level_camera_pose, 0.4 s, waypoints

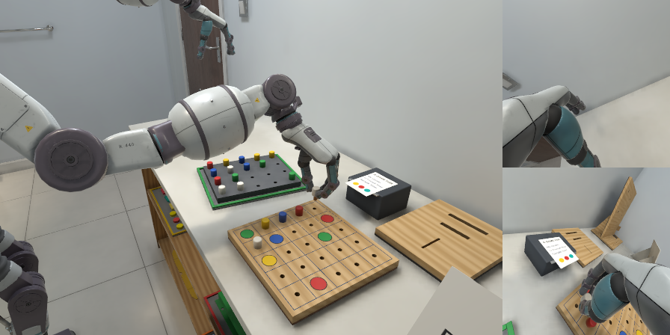R 152 423 686, 0 100 1, 77 1 -64, 10, tips 22 43 153, 34 72 154, 9 75 154. L -139 172 1278, 0 100 0, -77 0 -64, 119, tips 22 14 152, 30 -130 154, 6 -130 154. Camera 512, -1 47 88, 100 3 0
R538606421500600501577501436010t500500500i500500500m500500500 L465543569500600500423500436119t500500500i500500500m500500500

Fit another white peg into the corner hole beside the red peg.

R538612422500600501577501436000t500508497i499497499m499494498
